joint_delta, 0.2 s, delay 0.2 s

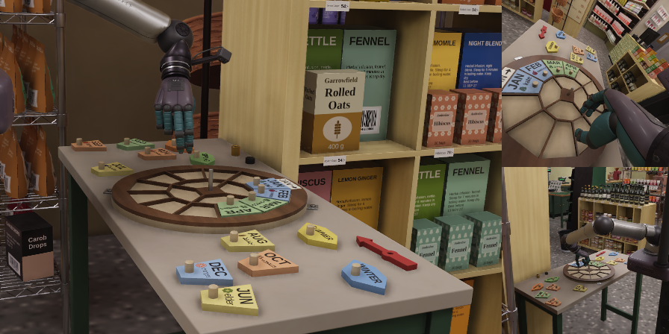R joints -63 76 -60 82 29 74 119, 506 129 90, 6 -6 -100, -38 -92 3, 31, tips 15 24 124, 24 70 125, 6 70 125, -10 41 66, -21 40 59. Torso joints 688. Base. Camera 1 -1224 437, 42 87 -26, 90 -42 5

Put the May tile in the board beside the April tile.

R353466538524419331331501t500499500i500500500m500501500r500500500l500499501 B500500500
